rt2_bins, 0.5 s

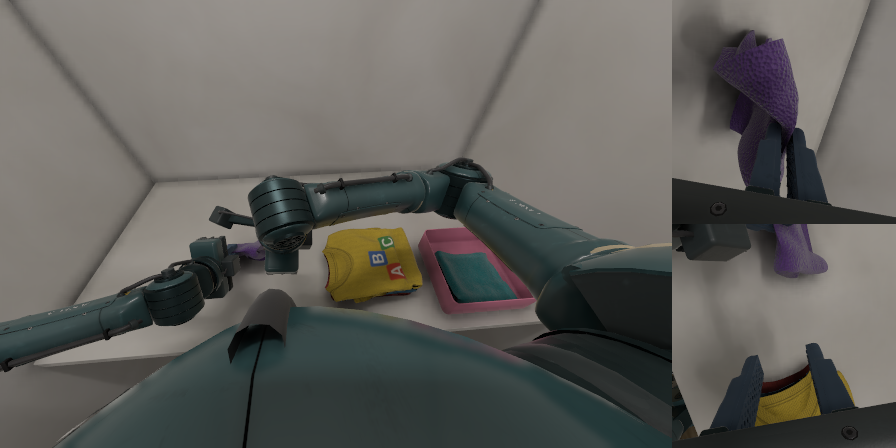R 368 22 961, 40 11 -91, 91 -18 37, 38. L 445 148 890, 78 -12 -62, 61 -10 79, 7. Base. Head -14 50. Camera 104 -19 1334, 62 -16 -77, -24 -97 0

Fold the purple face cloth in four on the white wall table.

0 128 128 128 128 128 128 166 90 134 123 125 118 128 246 128 128 128 128 128
